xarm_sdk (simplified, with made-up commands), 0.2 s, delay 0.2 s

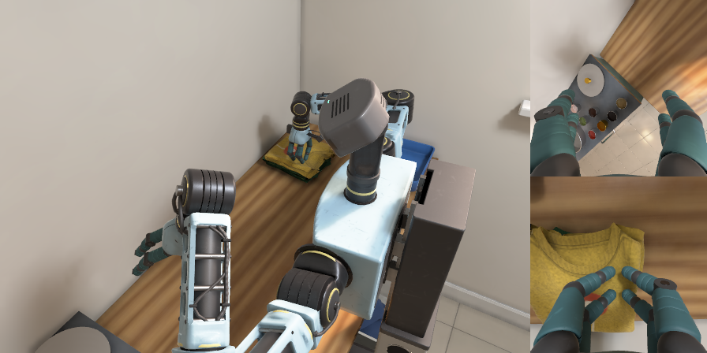R 383 -466 87, 2 0 -100, 11 99 0, 7, tips 18 -12 132, 19 12 131, -19 12 132, -19 -11 131. L 298 311 401, 42 3 -91, -75 -56 -37, 112, tips 19 66 131, 19 -66 131, -19 -66 131, -19 67 131. Base. Camera -82 653 987, 37 -68 -63, -89 -45 -4
right.set_servo_cartesian([383.0, -466.1, 87.4, 179.9, 1.1, 173.4])
right.set_gripper_position(54)
right.move_thumb(18.5, -11.6, 131.7)
right.move_index(18.6, 11.7, 131.2)
right.move_middle(-18.6, 12.0, 131.6)
right.move_ring(-18.6, -11.2, 131.5)
left.set_servo_cartesian([298.0, 310.9, 401.3, -158.0, -12.3, -58.1])
left.set_gripper_position(850)
left.move_thumb(19.1, 65.5, 130.9)
left.move_index(18.6, -65.8, 131.1)
left.move_middle(-18.6, -66.2, 130.9)
left.move_ring(-18.6, 66.6, 131.3)
base.move(0.0, 0.0, 0.0)

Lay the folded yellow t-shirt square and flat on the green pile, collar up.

right.set_servo_cartesian([376.6, -492.0, 110.5, 177.9, 1.1, 175.1])
right.set_gripper_position(140)
right.move_thumb(18.4, -18.3, 131.7)
right.move_index(18.6, 18.5, 131.3)
right.move_middle(-18.6, 18.6, 131.5)
right.move_ring(-18.6, -19.0, 131.5)
left.set_servo_cartesian([298.4, 311.0, 401.2, -158.0, -12.4, -58.1])
left.move_thumb(19.0, 65.7, 130.9)
left.move_index(18.6, -66.0, 131.4)
left.move_middle(-18.6, -65.6, 131.2)
left.move_ring(-18.6, 66.5, 131.4)
